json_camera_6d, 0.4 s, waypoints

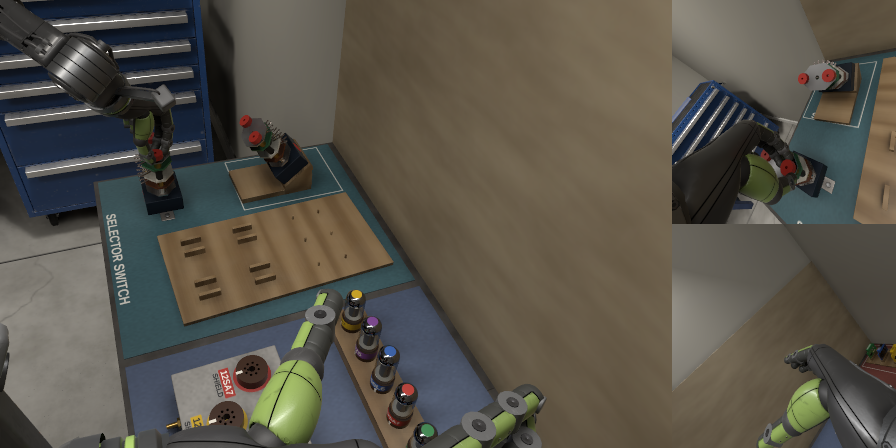R 44 71 291, 54 -43 72, 83 39 -39, 96, tips 15 -12 123, 21 106 124, 4 106 125, -13 107 122, -28 104 102. L -302 -120 899, -9 72 68, -26 64 -72, 15, tips 16 -32 124, 23 -62 125, 5 -61 125, -10 -40 61, -21 -39 55. Base. Camera 684, 9 -72 -69
{"right": {"position": [0.044, 0.071, 0.291], "rotation": [0.114, -0.810, -0.575, 0.833, 0.393, -0.389], "gripper": 0.096, "thumb": [0.015, -0.012, 0.123], "index": [0.021, 0.106, 0.124], "middle": [0.004, 0.106, 0.125], "ring": [-0.013, 0.107, 0.122], "little": [-0.028, 0.104, 0.102]}, "left": {"position": [-0.302, -0.120, 0.899], "rotation": [0.960, 0.247, -0.131, -0.264, 0.644, -0.718], "gripper": 0.015, "thumb": [0.016, -0.032, 0.124], "index": [0.023, -0.062, 0.125], "middle": [0.005, -0.061, 0.125], "ring": [-0.010, -0.040, 0.061], "little": [-0.021, -0.039, 0.055]}, "base": [0.000, 0.000, 0.000]}

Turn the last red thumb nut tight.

{"right": {"position": [0.043, 0.071, 0.291], "rotation": [0.114, -0.811, -0.574, 0.833, 0.393, -0.390], "gripper": 0.096, "thumb": [0.015, -0.012, 0.123], "index": [0.021, 0.106, 0.124], "middle": [0.004, 0.106, 0.125], "ring": [-0.013, 0.107, 0.122], "little": [-0.028, 0.104, 0.102]}, "left": {"position": [-0.304, -0.120, 0.899], "rotation": [0.480, 0.636, -0.604, -0.872, 0.273, -0.406], "gripper": 0.000, "thumb": [0.016, -0.048, 0.119], "index": [0.023, -0.054, 0.123], "middle": [0.006, -0.055, 0.122], "ring": [-0.010, -0.041, 0.057], "little": [-0.021, -0.040, 0.052]}, "base": [0.000, 0.000, 0.000]}
